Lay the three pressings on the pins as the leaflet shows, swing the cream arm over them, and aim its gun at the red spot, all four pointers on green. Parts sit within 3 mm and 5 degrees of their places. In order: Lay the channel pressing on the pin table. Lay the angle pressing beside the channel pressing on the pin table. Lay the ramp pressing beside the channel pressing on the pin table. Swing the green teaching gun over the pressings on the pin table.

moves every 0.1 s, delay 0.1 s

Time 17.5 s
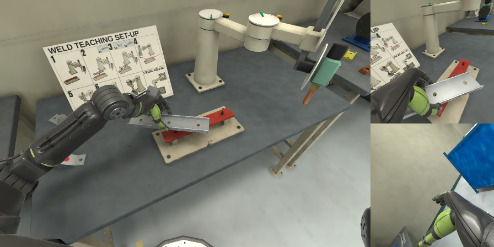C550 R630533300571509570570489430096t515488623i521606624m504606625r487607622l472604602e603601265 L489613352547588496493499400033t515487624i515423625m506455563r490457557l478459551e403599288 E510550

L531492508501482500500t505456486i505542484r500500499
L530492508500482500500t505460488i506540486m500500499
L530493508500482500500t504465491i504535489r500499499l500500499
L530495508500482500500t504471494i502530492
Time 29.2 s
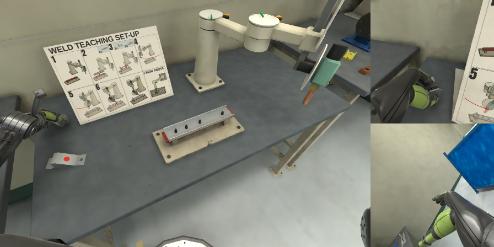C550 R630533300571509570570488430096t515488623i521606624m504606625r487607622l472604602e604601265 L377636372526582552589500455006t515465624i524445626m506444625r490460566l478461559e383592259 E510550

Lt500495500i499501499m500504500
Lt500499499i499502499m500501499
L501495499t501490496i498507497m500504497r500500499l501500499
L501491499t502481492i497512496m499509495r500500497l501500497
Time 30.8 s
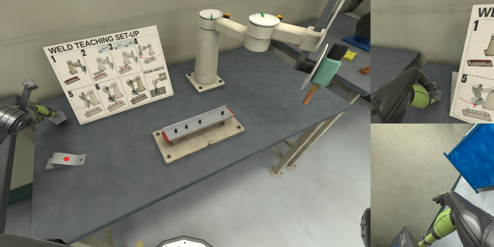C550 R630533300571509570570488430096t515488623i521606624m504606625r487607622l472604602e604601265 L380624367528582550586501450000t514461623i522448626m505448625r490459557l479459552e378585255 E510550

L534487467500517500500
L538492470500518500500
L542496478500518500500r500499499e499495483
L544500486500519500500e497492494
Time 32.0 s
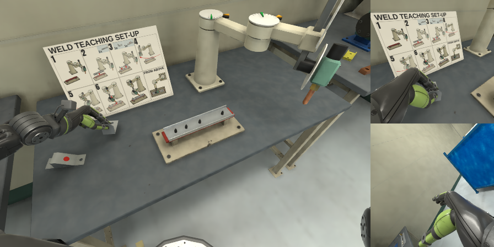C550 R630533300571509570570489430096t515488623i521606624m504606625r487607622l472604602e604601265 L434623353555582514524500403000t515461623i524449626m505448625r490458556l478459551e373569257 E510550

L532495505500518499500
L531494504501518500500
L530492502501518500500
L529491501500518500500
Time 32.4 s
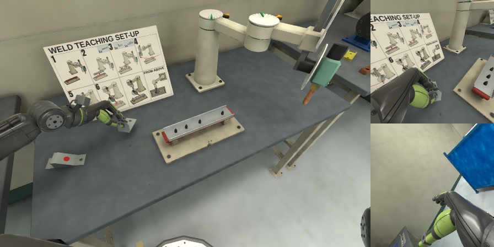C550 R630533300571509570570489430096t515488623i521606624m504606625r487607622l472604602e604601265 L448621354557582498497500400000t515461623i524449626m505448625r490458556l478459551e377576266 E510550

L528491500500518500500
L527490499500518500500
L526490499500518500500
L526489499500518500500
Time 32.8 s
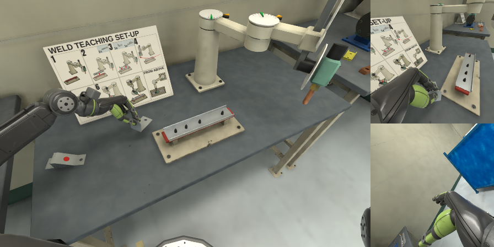C550 R630533300571509570570489430096t515488623i521606624m504606625r487607622l472604602e604601265 L460617354554582482469500405000t515461623i524449626m505448625r490458556l478459551e383584274 E510550

L525489498501517499500
L525489497501517499500
L524489497500518500500
L524489496500518500500
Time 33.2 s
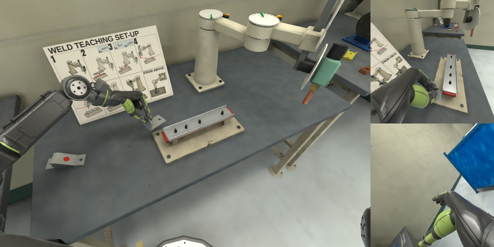C550 R630533300571509570570489430096t515488623i521606624m504606625r487607622l472604602e604601265 L471613353548582468444501417000t515461623i524449626m505448625r490458556l478459551e391588284 E510550

L524489496500518500500
L524490496500518500500
L524490496500518500500
L523491495500518500500
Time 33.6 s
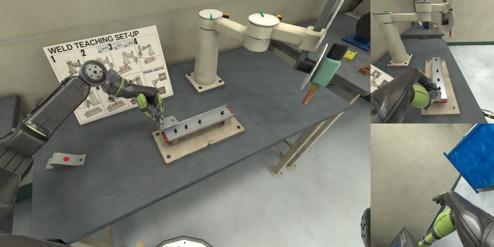C550 R630533300571509570570489430096t515488623i521606624m504606625r487607622l472604602e604601265 L481609351537582456423500436000t515461623i524449626m505448625r490458556l478459551e402590295 E510550

L520497495501516500500
L517502496501513500500
L511502497500509500500
hold
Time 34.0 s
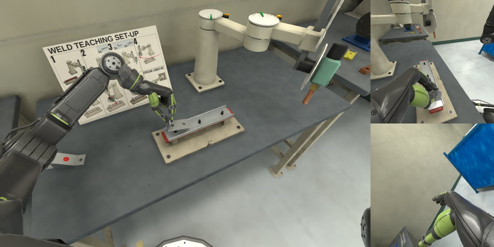C550 R630533299571509570570489430096t515488623i521606624m504606625r487607622l472604602e603601265 L488609349527582450412500453000t515461623i524449626m505448625r490458556l478459551e412590303 E510550

hold
L499499499
hold
Lt503478491i496515493
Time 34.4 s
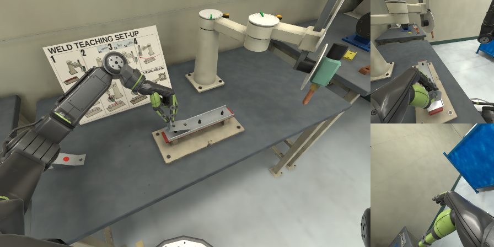C550 R630533299571509570570489430096t515488623i521606624m504606625r487607622l472604602e603601265 L489609349525582449410500456000t515461623i524449626m505448625r490458556l478459551e414589304 E510550

hold
L499500499
hold
L499499499
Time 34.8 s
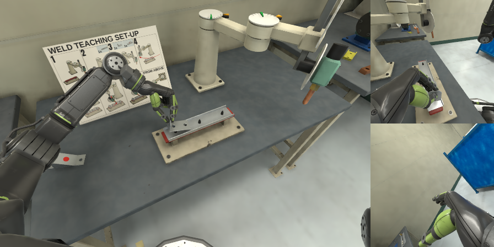C550 R630533299571509570570489430096t515488623i521606624m504606625r487607622l472604602e603601265 L489609349525582449410500456000t514461624i523449626m505448625r490458556l478459551e413590304 E510550

hold
hold
L499501499501497497500
L498503499502495493500
L497503498502494492500
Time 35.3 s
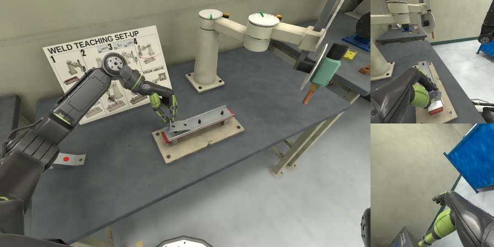C550 R630533299571509570570489430096t515488623i521606624m504606625r487607622l472604602e603601265 L489610349528582450411502454000t514461624i523449626m505448625r490458556l478459551e412590303 E510550

L497503498502493492500
L498504498502493492500
L498505498502494493500
L499506498501497496500
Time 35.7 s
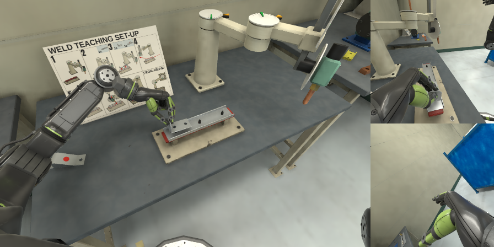C550 R630533299571509570570489430096t515488623i521606624m504606625r487607622l472604602e604601265 L488611349541579455416513447000t514461624i523449626m505448625r490458556l478459551e408595296 E510550

L500507499
L501508499
L500509499
L500509499
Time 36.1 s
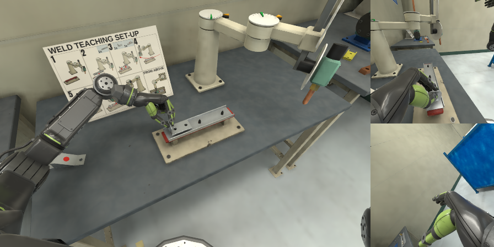C550 R630533300571509570570489430096t515488623i521606624m504606625r487607622l472604602e603601265 L488615348546578457419517444000t514461624i523449626m505448625r490458556l478459551e408597294 E510550

L500508499
L500504499
hold
hold
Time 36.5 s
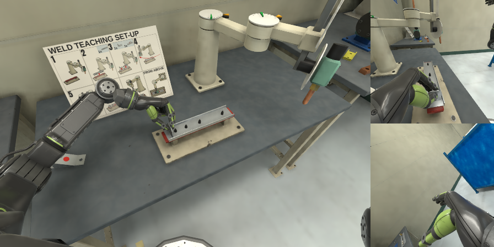C550 R630533300571509570570489430096t515488623i521606624m504606625r487607622l472604602e603601265 L489618349547578458419518444000t515461624i523449626m505448625r490458556l478459551e408599293 E510550

Lt503483493i497511495m500508496
Lt501494498i499504499m500503499
Lt500501500i500499500m500499500
Lt500503500i500497500m500497500
Lt500505500i500493500m500495499
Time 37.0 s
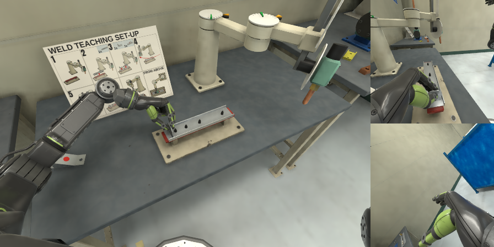C550 R630533300571509570570489430096t515488623i521606624m504606625r487607622l472604602e603601265 L489618349546578458419518444000t515462624i523448626m505447625r490458556l478459551e408599293 E510550

Lt500510500i501486499m500490500r500500503l500501502
Lt500508500i500490497r500501504l500502505
Lt500503501i500492499m501494501r500502507l500501504
L499497500i500498500m501498500r500501504
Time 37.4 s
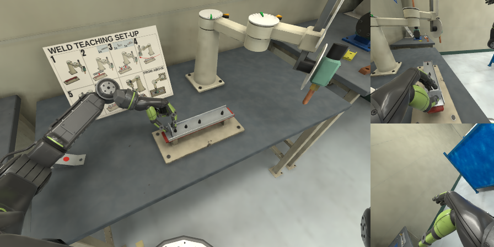C550 R630533300571509570570489430096t515488623i521606624m504606625r487607622l472604602e603601265 L489619348546578457419517444013t515469624i523440626m505440625r490458557l478459552e408599293 E510550

L497487502r500500504l501500502
L495474504r500500502
L493467505r500500502l500500502
L493466505r500500502l500500502
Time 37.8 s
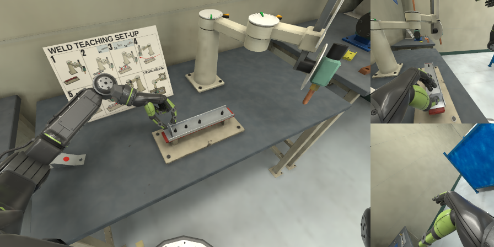C550 R630533300571509570570489430096t515488623i521606624m504606625r487607622l472604602e603601265 L487614350546578458419517444018t515470625i523436625m506437625r490459564l479460557e408597295 E510550

L496479502r500500502
L499492500
Lr500501501l501500501
hold
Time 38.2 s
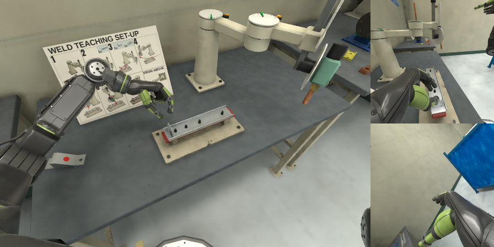C550 R630533300571509570570489430096t515488623i521606624m504606625r487607622l472604602e603601265 L486604351546578458419517444018t515470625i523436625m506437625r490459566l478460559e407593297 E510550

hold
Lt500505501i500494502m500503498
Lt500517502i498480503m499515486
Lt500532501i497467501m499518469
Lt500536497i494466497m499516458l500501500
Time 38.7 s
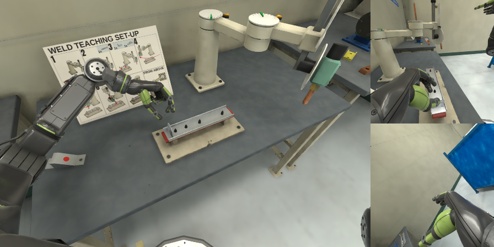C550 R630533300571509570570489430096t515488623i521606624m504606625r487607622l472604602e603601265 L486604351546578457419517444029t515479626i523424628m506446617r490460566l479460559e407593297 E510550

Lt500527496i494477496m501506465
Li495489497m501500481
Lm501500492
Lm500500497
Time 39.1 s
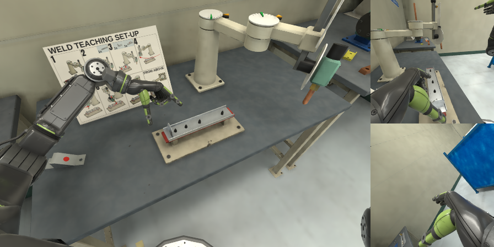C550 R630533300571509570570489430096t515488623i521606624m504606625r487607622l472604602e603601265 L486604351546578457419517444070t515511623i516395624m506456576r490460566l479461559e407593297 E510550

L498500499501499500500t500491501i499505501
L488501496502495505500t500484501i499517501
L477502492503492510500
L471503490504490512500t500488500i500513500e469485482
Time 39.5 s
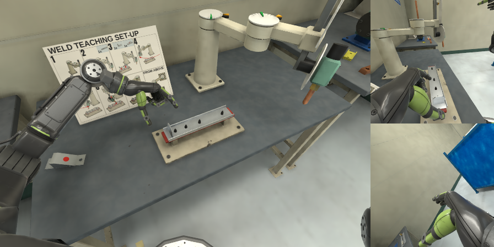C550 R630533300571509570570489430096t515488623i521606624m504606625r487607622l472604602e603601265 L482605350544581461421514440054t515500624i515406625m506457574r490460566l479461559e404593295 E510550

L470505489504489513500t500496500i500504500
L471505489504489513500t501486500i501513500m500500498r500499498l500499499
L471504490504489513500t500493500i500507500m500500499r500500499l500499500
L471504490504489513500t501484499i501514499m500500497r500500498l500499498
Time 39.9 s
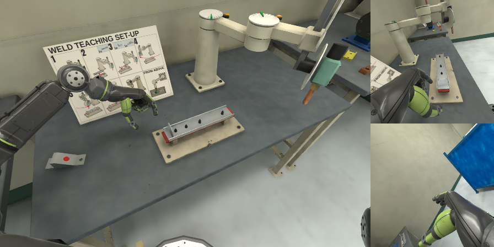C550 R630533300571508570570489430096t515488623i521606624m504606625r487607622l472604602e604601265 L470608347534590472429505430041t515492624i515415625m506457574r490460566l479461559e391586287 E510550

L470504490504489513500t500504500i500495500m500500501r500500501l500500501
L470505490504489514500t500506500
L471505490504489514500
L471505490504489513500
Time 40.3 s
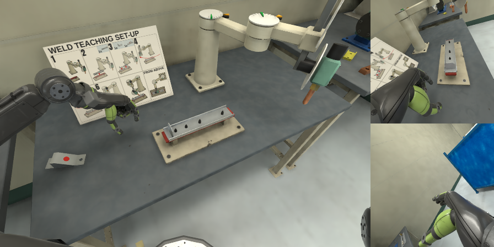C550 R630533300571509570570488430096t515488623i521606624m504606625r487607622l472604602e604601266 L455611343517597483444496417036t515488624i515417625m506457574r490460566l478461559e382577278 E510550

L471505490504489513500
L472505490503489513500
L472505490503489513500
L471506491504489514500
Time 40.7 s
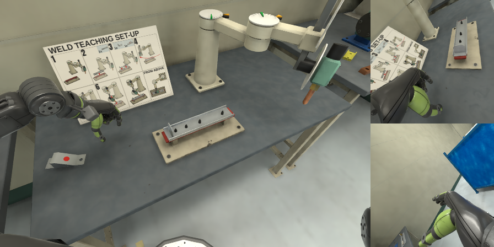C550 R630533300571509570570489430096t515488623i521606624m504606625r487607622l472604602e604601266 L441614339500600490461491408039t515490624i515416625m506457574r490460566l478461560e376566271 E510550

L471506491504489514500
L472506490504489514500
L472506491504489513500
L471506491504489513500
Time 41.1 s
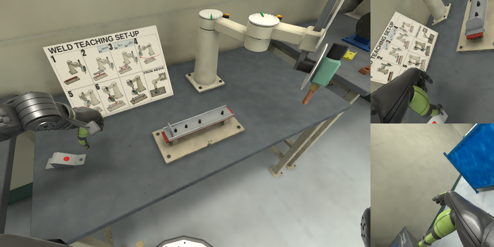C550 R630533300571509570570489430096t515488623i521606624m504606625r487607622l472604602e604601266 L427617336480598495479491403039t515490624i515416625m506457574r490460566l478461560e373558266 E510550

L471506491503489514500
L471507491504489514500
L470509491504489514500
L471510492503489513500
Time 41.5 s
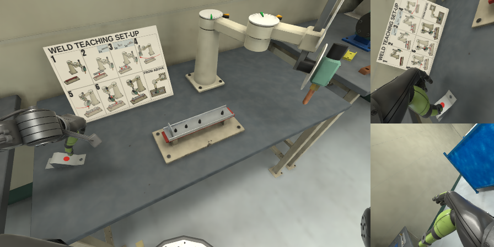C550 R630533300571509570570489430096t515488623i521606624m504606625r487607622l472604602e604601266 L415619332464593496496494400039t515490624i515416625m506457574r490460566l478461560e372554264 E510550

L472511492503490512500
L477512493503492510500
L483511495502495507500
L491507497
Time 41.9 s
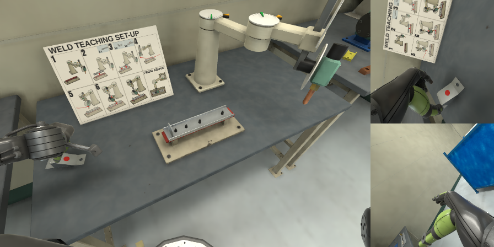C550 R630533300571509570570489430096t515488623i521606624m504606625r487607622l472604602e604601266 L402624329449586494511500401039t515490624i515416625m506457574r490460566l478461560e372555264 E510550

hold
hold
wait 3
L501498500
hold
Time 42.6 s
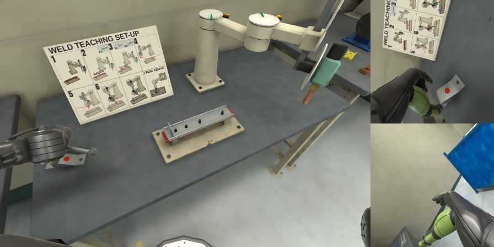C550 R630533300571509570570489430096t515488623i521606624m504606625r487607622l472604602e604601266 L400626329447585493513500401039t515490624i515416625m506457574r490460566l478461560e372556264 E510550

L501499500
hold
hold
L495509500500499500500
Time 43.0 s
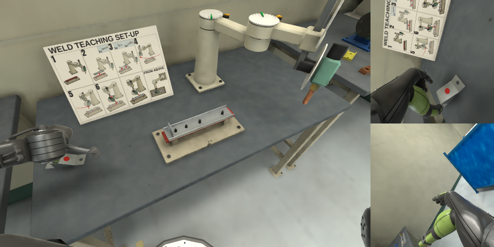C550 R630533300571509570570489430096t515488623i521606624m504606625r487607622l472604602e604601266 L400626329447585494513500401039t515490624i515416625m506457574r490460566l478461560e372556264 E510550

L489518500500498500500
L489520499
L492518499
L494514499
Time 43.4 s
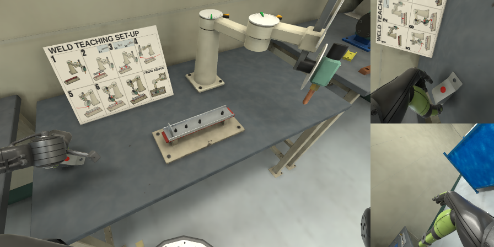C550 R630533300571509570570489430096t515488623i521606624m504606625r487607622l472604602e604601266 L396634329447585492515500401039t515490624i515416625m506457574r490460566l478461560e372558264 E510550

L495510498
hold
L500500499
hold
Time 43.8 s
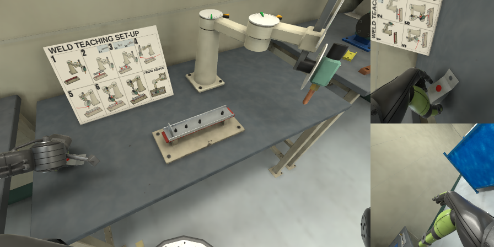C550 R630533300571509570570489430096t515488623i521606624m504606625r487607622l472604602e604601266 L394638328447585493515500401039t515490624i515416625m506457574r490460566l478461560e372559263 E510550

Lt500487500i500512500
hold
Lt500487500i500512500
Lt500496499i500504499
Lt502481495i502519495m500500498r500500498l501500498
Lt504465487i505535487m500500497r500500497
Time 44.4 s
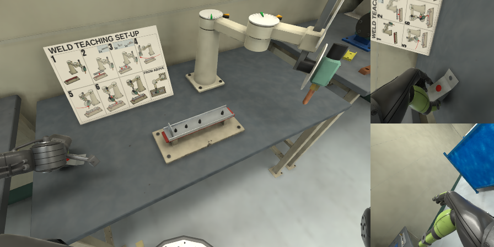C550 R630533300571508570570489430096t515488623i521606624m504606625r487607622l472604602e604601266 L394638328447585493515500401024t515480624i515426625m506457574r490460566l478461560e372559263 E510550

Lt505458482i506541482l501500497
Lt504459483m500500497r500500497
L501496500t504457482i508543481m500500497r500500497l500500498
L501493500t504458482m500500497l500500498
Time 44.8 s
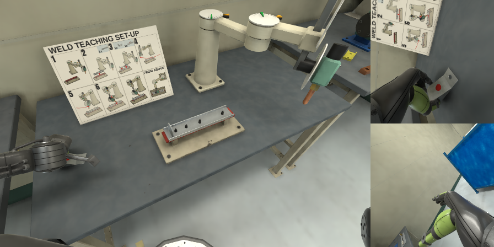C550 R630533300571509570570489430096t515488623i521606624m504606625r487607622l472604602e604601266 L394638328447585492515500401020t516477624i515427625m506456570r490460563l479461556e372559263 E510550

L501487500t504460483i507542482m500500497r500500497l500500498
L501480499t503463485i506539484m500500497l501499498
L500481499t503466487i506536487m500500497r500499497l500499498
L501490499t502468489i506534489m500500497r500499497l500499498
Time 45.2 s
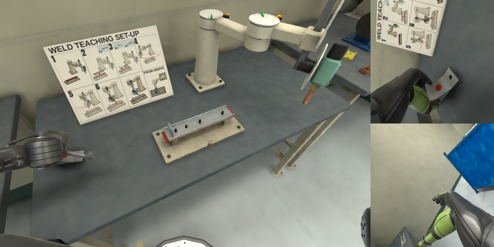C550 R630533300571508570570488430096t515488623i521606624m504606625r487607622l472604602e604601266 L394632328447585493514500401020t515477624i514427625m506456566r490460560l479460554e372555263 E510550

Lt502470490i505532490l500500498
L501499500t501471491i504531490m500499498r499499498l500499498
Lt503471491
L500491500t504472491i504529490r500499499
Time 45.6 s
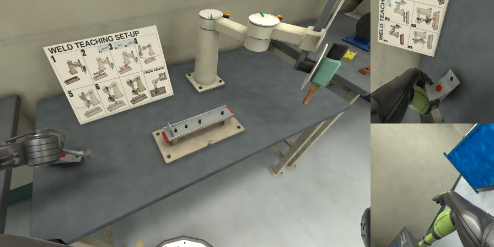C550 R630533300571509570570488430096t515488623i521606624m504606625r487607622l472604602e604601266 L394631328447585493515500401021t514478624i514427625m506456564r490459557l478459551e372553263 E510550

L499478501500502500500t503474492i504526492r500498499
L498471502500504500500t502477494i504524494
L495473502500506500500t503474493i503527492
L495480502500506500500t502472491i504528491
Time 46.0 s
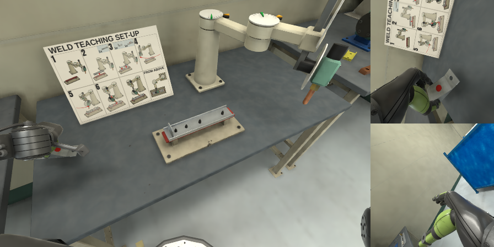C550 R630533300571508570570488430096t515488623i521606624m504606625r487607622l472604602e604601266 L394623329447585494512500401022t515478624i515427625m506455563r490457556l478458551e372545262 E510550

Lt502473492
Li503527492
Lt503472491i505528491
hold
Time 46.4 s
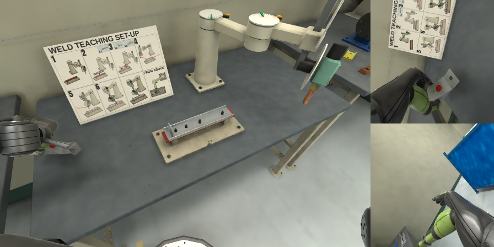C550 R630533300571508570570489430096t515488623i521606624m504606625r487607622l472604602e604601266 L392619330447585497506500400022t515478624i515428625m506455563r490457556l478458551e372537261 E510550

L501498499 B502496500
Lt503469490i502531489 B509486500
Lt503466488i502534487 B518474499
Lt504466488 B525464499
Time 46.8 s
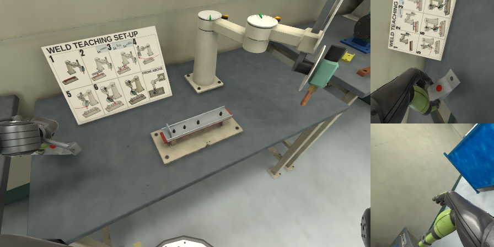C550 R631532300571508570570488430096t515488623i521606624m504606625r487607622l472604602e606601266 L393619330447585497506500400021t515478624i517428625m506455563r490457556l478458551e374537262 E510550

Lt504468489i502532488 B527459499
Lt511461484i489536482 B524463499
Lt516460482i488539479 B518473499
Lt517459482 B508488500
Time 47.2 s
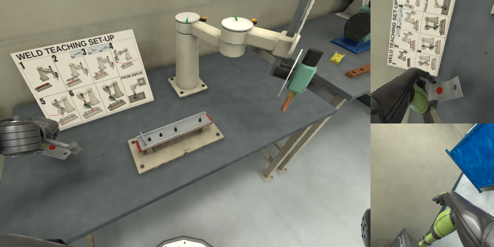C550 R630534300571509570570489430096t515488623i521606624m504606625r487607622l472604602e600601264 L392618330446584497506500400019t509476623i521428626m506455563r490457556l478458551e368537259 E510550

Lt513461484i503539483
Lt506466487i504534487
Lt499471491i504529491m500499499
Lt495477494i504523494
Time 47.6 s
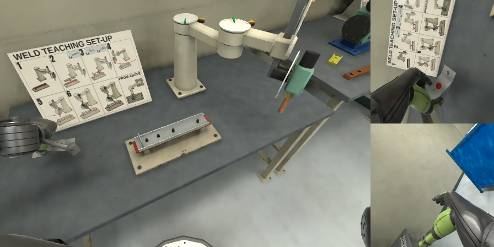C550 R630532299571508570571488430096t515488623i521606624m504606625r487607622l472604602e605601266 L392619330447585497507500400020t524477624i514428625m506455563r490457556l478458551e373537261 E510550

Lt494481495i503518495
Lt494484496i502516496
Li503517496
Lt498478494i504523494
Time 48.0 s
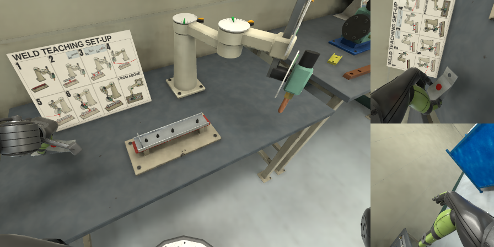C550 R630533300571509570570489430096t515488623i521606624m504606625r487607622l472604602e603601265 L392619330447585497506500400022t519478624i514427625m506454562r490457556l478458551e372537260 E510550

Lt501468489i506532489m500501501
L502498500t502463486i506537485
L511497502500506500500t502461485i505539484
L521495504500514500500t504458482i503542480
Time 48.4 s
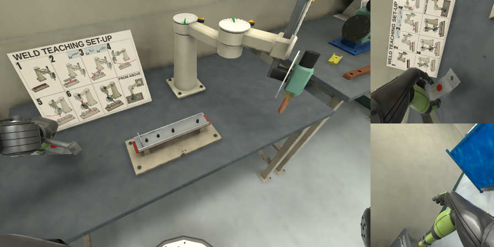C550 R630532300571508570570488430096t515488623i521606624m504606625r487607622l472604602e604601266 L392619330447585497506500400021t517478624i519427625m506455563r490457556l478458551e372538261 E510550

L527493505500518500500t504459483i505541482
L529491507500518500500t503463486i505537485m500499499
L530490509500518500500t502467488i504534487
L530490509500519500500t502470490i503531489
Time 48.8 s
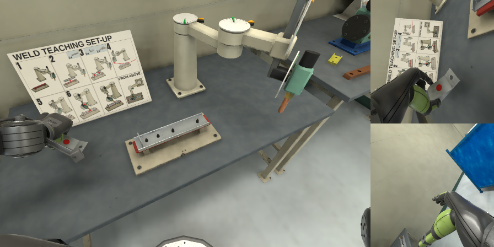C550 R630533300571508570570489430096t515488623i521606624m504606625r487607622l472604602e604601266 L404616334448585511479500402021t516477624i518427625m506455563r490457556l478458551e372538261 E510550

L530489509501518500500t503471491i498530490
L530488510501518499500t509463485i493538483
L530488510500519499500t510462485i501538484
L530488510500519500500t506466487i504534487
